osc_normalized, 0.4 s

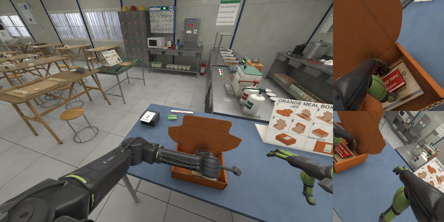R 420 -365 158, -1 0 -100, 94 34 0, 96, tips 15 -36 106, 21 130 107, 4 130 108, -13 131 104, -31 125 83. L 444 -79 33, 1 0 -100, -100 -5 -1, 68, tips 15 -5 124, 21 -89 125, 4 -88 125, -13 -89 122, -27 -90 109. Base. Camera 105 22 626, 76 23 -61, 29 -96 0

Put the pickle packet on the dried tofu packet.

[0.000, 0.000, 0.000, 0.000, 0.000, 0.000, -1.00, 0.000, 0.000, 0.000, 0.000, 0.000, 0.000, 0.000, 0.000, 0.000, 0.000, 0.000, 0.000, 0.000, 0.000, 0.000, -0.001, 0.002, 0.313, 0.000, 0.000, 0.000, -0.42, 0.000, 0.000, 0.000, 0.000, 0.000, 0.000, 0.000, 0.000, 0.000, 0.000, 0.000, 0.000, 0.000, 0.000, 0.000, 0.000, 0.000, 0.000]
